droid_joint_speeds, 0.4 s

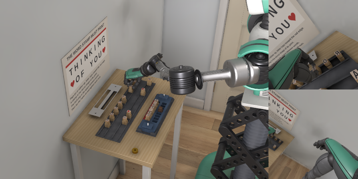R joints -2 138 40 109 118 -67 47, 442 -179 1278, 0 0 -100, 100 0 0, 96, tips 15 -12 123, 21 106 124, 4 106 125, -13 107 122, -28 104 102. L joints 93 36 -110 95 35 -54 86, 602 110 882, 17 1 -99, -99 -1 -17, 2, tips 15 -34 124, 16 -61 125, 6 -43 73, -10 -41 64, -21 -39 58. Torso joints 278. Base. Camera 45 1426 1939, 30 -74 -60, -92 -38 0

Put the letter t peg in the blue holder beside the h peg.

[0.00, 0.00, -0.01, 0.01, -0.01, 0.01, 0.01, 0.00, 0.000, 0.000, 0.000, 0.000, 0.000, 0.000, 0.000, 0.000, 0.000, 0.000, 0.000, 0.000, 0.000, 0.000, 0.000, 0.20, 0.12, 0.05, 0.23, 0.24, -0.19, -0.16, 1.00, 0.001, -0.001, 0.001, 0.001, -0.002, 0.001, 0.000, 0.000, -0.006, 0.000, 0.000, -0.006, 0.000, -0.001, -0.004, 0.005, 0.000, 0.000, 0.000]
